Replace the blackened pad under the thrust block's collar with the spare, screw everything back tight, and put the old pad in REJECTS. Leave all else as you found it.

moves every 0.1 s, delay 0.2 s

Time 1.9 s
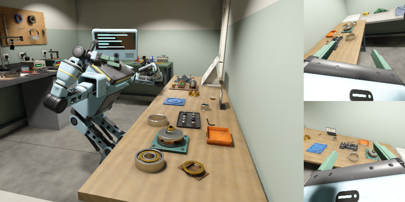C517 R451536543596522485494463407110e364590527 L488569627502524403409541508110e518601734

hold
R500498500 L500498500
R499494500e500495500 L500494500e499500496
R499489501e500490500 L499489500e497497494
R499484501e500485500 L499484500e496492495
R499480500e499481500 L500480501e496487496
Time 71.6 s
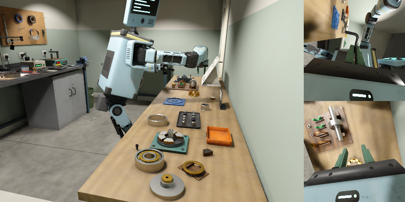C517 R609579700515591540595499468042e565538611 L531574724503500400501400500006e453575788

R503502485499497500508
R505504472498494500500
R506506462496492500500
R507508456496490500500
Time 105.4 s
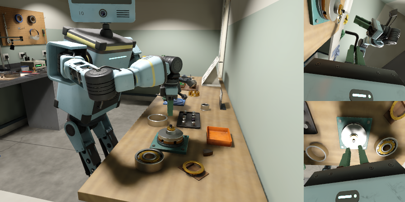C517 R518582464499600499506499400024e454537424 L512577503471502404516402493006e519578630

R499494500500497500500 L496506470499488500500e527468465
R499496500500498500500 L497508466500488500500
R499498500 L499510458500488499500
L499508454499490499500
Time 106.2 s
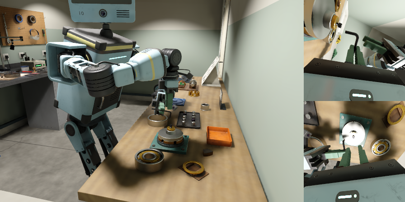C517 R517577464500600499515499401024e454536424 L509582471502500400517402501006e529568599

L501499494
L500500498
hold
hold
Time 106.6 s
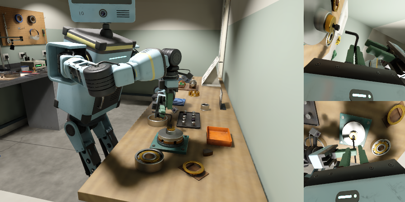C517 R517577464500600499515499401024e454536424 L509583464502500400517402501006e529568592

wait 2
L500502500499499500500
L500505501498499500500
L500507501497500500500
L500506501497500500500
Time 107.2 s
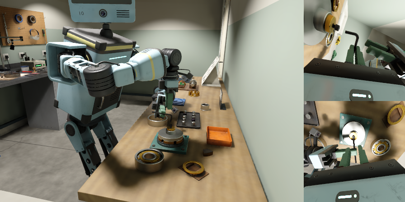C517 R517577464500600499514499401024e454536424 L509583465503499400518402502006e527570593

L500506501
L500505500499500500500
L500504500
L501503500
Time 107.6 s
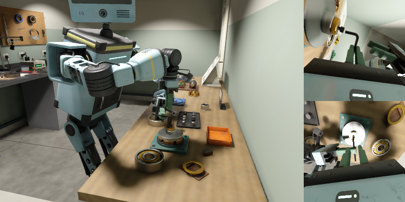C517 R517577464500600499514499401024e454536424 L509586465503496400518402505006e525575594

L502502500
L502502500
L501502500500500498500
L500503500500500494500
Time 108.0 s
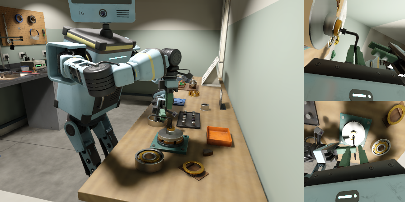C517 R517577464500600499514499401024e454536424 L509587465503495400517402505006e524577594

L500504500501499492500
L500504500501499492500
L500504500500500492500
L499504500500500492500
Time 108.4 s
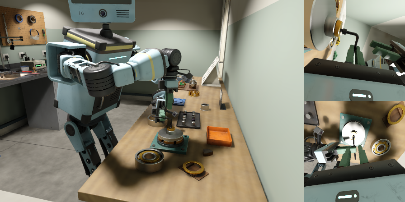C517 R517577464500600499514499401024e454536424 L509588465502495400510401505006e524577594

R501500500 L500503500
L500503500
hold
hold
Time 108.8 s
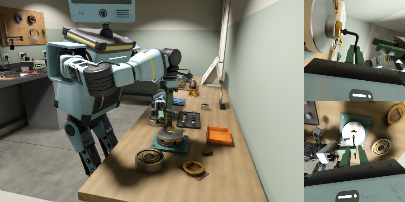C517 R517577464500600499514499401024e454536424 L508589465502495400501400505006e524577594

hold
R500500500500500500476 L500501500500500500520
hold
hold
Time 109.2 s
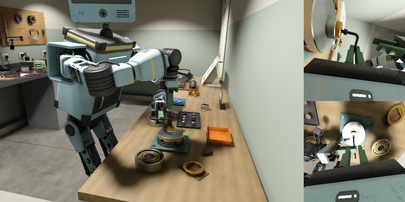C517 R517577465500600499515499401020e454536424 L508590465502495400500400505013e523577594

hold
hold
L500500500
L500500502
L500501507
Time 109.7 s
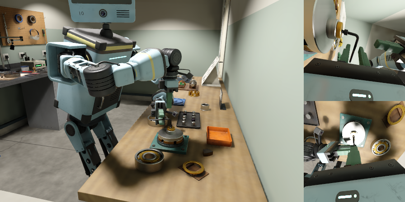C517 R517577464500600499515499401000e454536424 L508590465502495400500400505026e523577594

L500501515
L500501523501500500500e506494521
R497503498 L499501532502500500500e508491528
R491507493 L500501540502500500500e507491536
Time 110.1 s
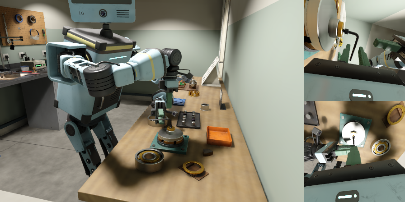C517 R517577464500600499514499401000e454536424 L508590468502495400500400505026e524577597

R484514487 L499502541502499500500
R478519481 L497500536503498499500
R478526482 L496500526502497499500
R485529488 L496501513501497500500
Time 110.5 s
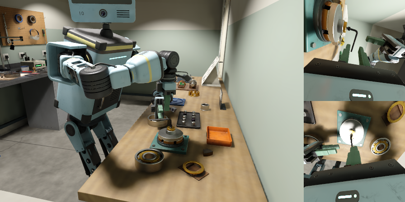C517 R512581461500600499515499401000e447539419 L508590486503499400500400501026e527572614

R493528494 L498501505501497500500
R499521498 L500500502
R498513504 L500500500500500500500
R494506512
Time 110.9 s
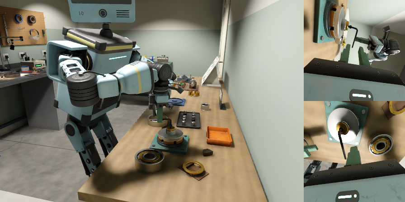C517 R506592456500600499515499401000e441543417 L506591491507501400500400499026e527571617

R492501517 L500500500
R494500518
R497500519e508498504
R500500521
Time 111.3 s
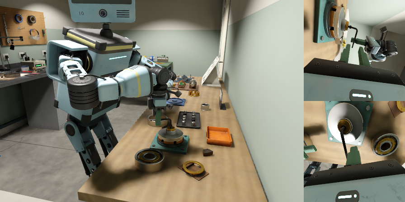C517 R504595460500600499515499401000e442545418 L506590491507501400500400499026e527571617

R504500523
R509501527
R518500528
R527499527
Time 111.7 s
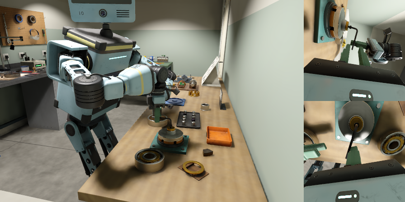C517 R505595471500600499515499401000e449545422 L506591491507501400500400499026e527571617

R535500520
R541500511
R543500498
R541500486
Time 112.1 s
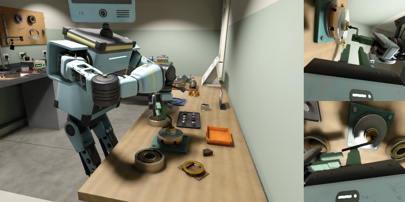C517 R515595480499600499515499401000e459546430 L506591491507501400500400499026e527571617

R534500476
R524500470
R515499467
R507499468
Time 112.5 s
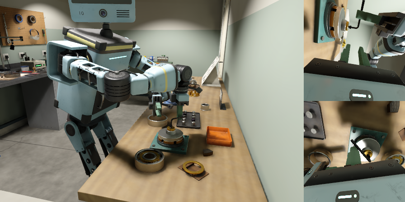C517 R532595475499600499515499401000e466544437 L506591492507501400500400499026e527571617

R501500474500500499500
R497501480
R497500487
hold
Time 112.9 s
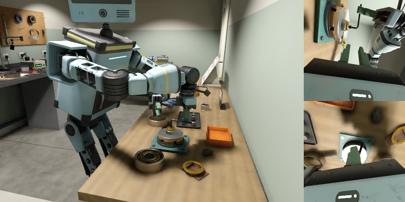C517 R536595462500600499515499401000e465543435 L506591491507501400500400499026e527571617

hold
hold
hold
R492500492
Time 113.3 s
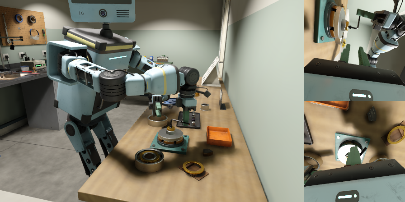C517 R535595459500600499515499401000e463543433 L506591491507501400500400499026e527571617

R483501485
R471501483
R461501488
R455500501
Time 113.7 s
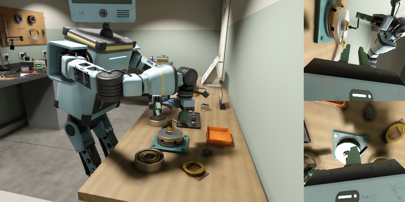C517 R530595455500600499515499401000e457543427 L506591492507501400500400499026e527571617

R456500518
R468500536
R485501546
R511501545
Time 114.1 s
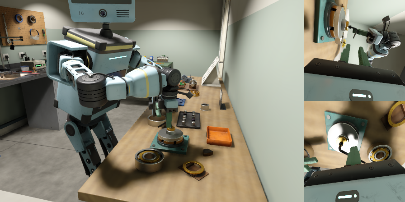C517 R512595458500600499515499401000e446545420 L506591491507501400500400499026e527571617

R533500535e539498528
R546500512
R546500488
R530500465
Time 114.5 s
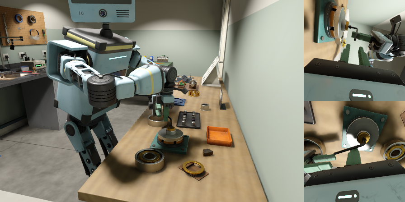C517 R519596475500600499515499401000e460545430 L506591491507501400500400499026e527572617

R508500452
R482500455
R462500470
R453501496
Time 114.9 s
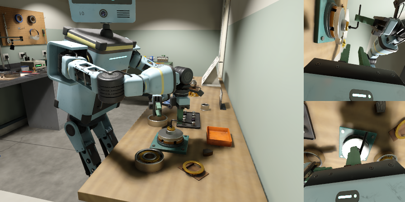C517 R529596462499600499515499401000e460544430 L506591492507501400500400499026e527571617

R457501521
R477501540
R500501548
R525501540
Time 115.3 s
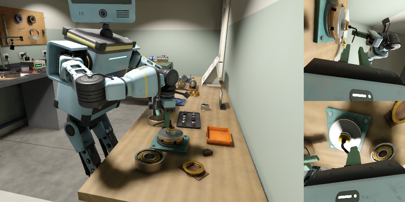C517 R510596461500600499515499401000e447545421 L506591491507501400500400499026e527572617

R542500521
R546500495
R539500472
R517500456
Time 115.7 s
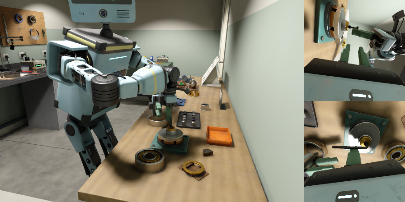C517 R520596475500600499515499401000e459546430 L506591492507501400500400499026e527572617

R492500453
R468500465
R454500486e461498471
R456500512
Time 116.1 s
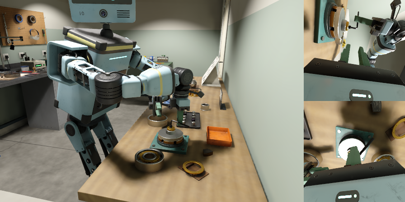C517 R527596459499600499515499401000e458544428 L506591492507501400500400499026e527572617

R467501534
R491502546
R516501546
R538500529
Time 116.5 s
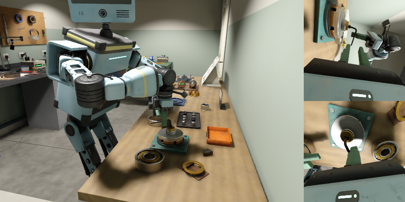C517 R510596462501600499515499401000e447545420 L506591491507501400500400499026e527571617

R548500506
R541500479
R526499460
R501499452
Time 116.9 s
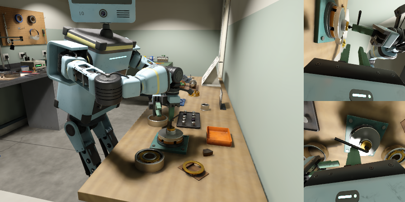C517 R523597474499600499515499401000e461545431 L506591492507501400500400499026e527572617

R476500458
R458501479
R452501503
R463501528
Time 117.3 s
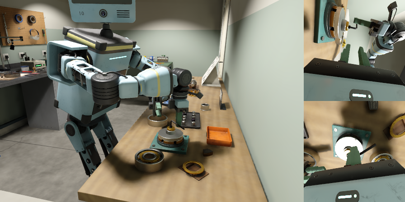C517 R523597455500600499515499401000e451544423 L506591491507501400500400499026e527571617

R481501544
R509500546
R531500536e538498528
R544500514
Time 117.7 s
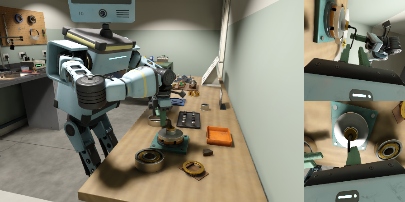C517 R510597468500600499515499401000e452546424 L506591491507501400500400499026e527572617

R546500489
R532500466
R513500453
R491500452
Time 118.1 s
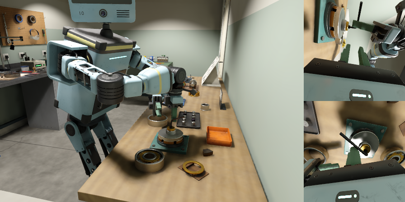C517 R528597471499600499515499401000e462544432 L506591492507501400500400499026e527571617

R475500461
R466501476
R463501488
R466500500
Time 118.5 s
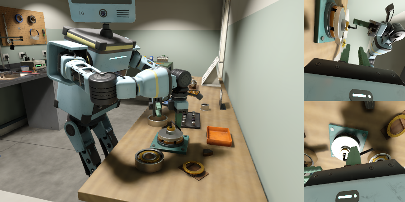C517 R524597454500600499515499401000e454544425 L506591491507501400500400499026e527571617

R469501508
R475501513
R480501515
R486501517
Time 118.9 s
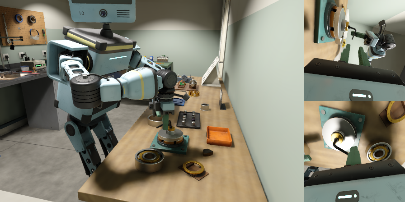C517 R510597453501600499515499401000e441545417 L507591491507501400500400499026e527571617

R489501517
R491501515
R492501513
R494501510
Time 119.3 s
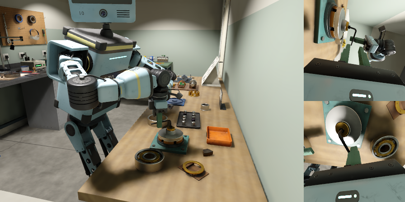C517 R505597459501600499514499401000e441545417 L507591491507501400500400499026e527571617

hold
hold
hold
R499501497
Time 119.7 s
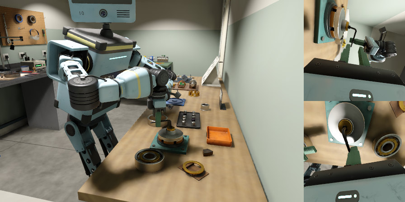C517 R505597460501600498514498401000e441545418 L507591491507501400500400499026e527571617

R502501489
R506499487
R508494490
R508483494
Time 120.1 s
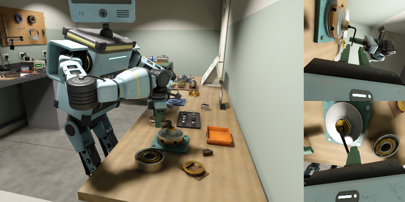C517 R505597457500600499515499401000e441545417 L506590492507501400500400499026e527571617

R508471499500500500526
R514466511e519482507
R520468521
R520474522
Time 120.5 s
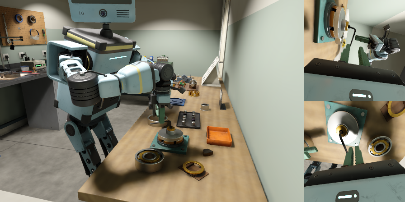C517 R509588456500600500515500401014e442542417 L506590491507501400500400499026e527571617

R515482518
R508491510
R503497503
hold
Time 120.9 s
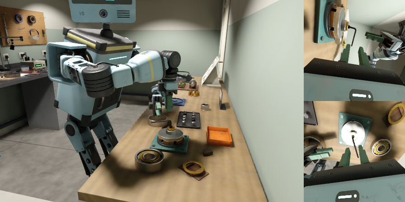C517 R517578465500600499515499401026e454536424 L506591492507501400500400499026e527572617

hold
hold
hold
hold
